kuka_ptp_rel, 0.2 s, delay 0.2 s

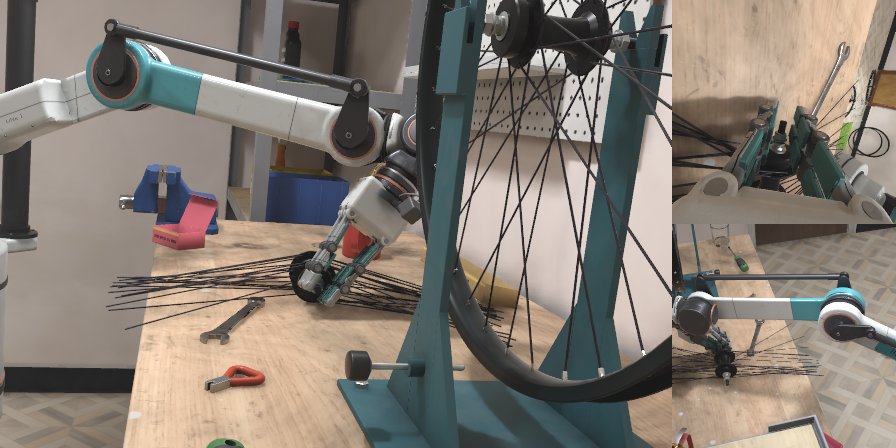R joints -18 68 98 -26 115 -122, 788 135 42, -28 -51 -81, -64 -53 56, 23. Torso joints 18. Camera 1302 -673 275, -52 84 -15, 84 54 10

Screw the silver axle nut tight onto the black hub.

PTP_REL {A1 1.29, A2 -8.65, A3 5.33, A4 5.01, A5 -9.69, A6 2.34}
